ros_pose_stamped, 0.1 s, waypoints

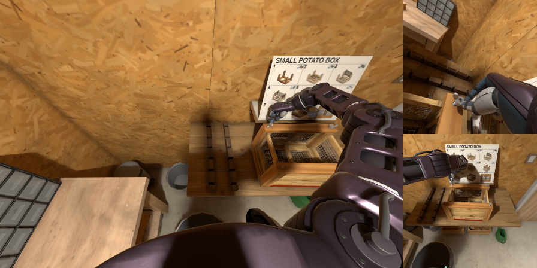R 480 -445 256, -4 7 -100, 56 83 3, 0, tips 12 35 105, 14 46 105, 5 38 53, -8 35 48, -18 34 44. Base. Head -11 54. Camera 122 -19 754, 57 -11 -81, -20 -98 0
pose: {position: {x: 0.4804, y: -0.4455, z: 0.2562}, orientation: {x: -0.290, y: -0.956, z: -0.028, w: 0.032}}
gripper: {position: 0.0000}
thumb: {thumb_x: 0.0124, thumb_y: 0.0353, thumb_z: 0.1045}
index: {index_x: 0.0136, index_y: 0.0464, index_z: 0.1052}
middle: {middle_x: 0.0051, middle_y: 0.0377, middle_z: 0.0527}
ring: {ring_x: -0.0081, ring_y: 0.0347, ring_z: 0.0480}
little: {little_x: -0.0179, little_y: 0.0337, little_z: 0.0436}
base: {forward: 0.0000, left: 0.0000, turn_left: 0.000}
head: {pan: -0.199, tilt: 0.950}

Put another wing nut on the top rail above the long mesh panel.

pose: {position: {x: 0.4825, y: -0.4440, z: 0.2495}, orientation: {x: -0.289, y: -0.956, z: -0.030, w: 0.033}}
thumb: {thumb_x: 0.0143, thumb_y: 0.0473, thumb_z: 0.1000}
index: {index_x: 0.0154, index_y: 0.0349, index_z: 0.1006}
middle: {middle_x: 0.0051, middle_y: 0.0377, middle_z: 0.0525}
ring: {ring_x: -0.0082, ring_y: 0.0348, ring_z: 0.0477}
little: {little_x: -0.0176, little_y: 0.0337, little_z: 0.0437}
base: {forward: 0.0003, left: 0.0005, turn_left: 0.000}
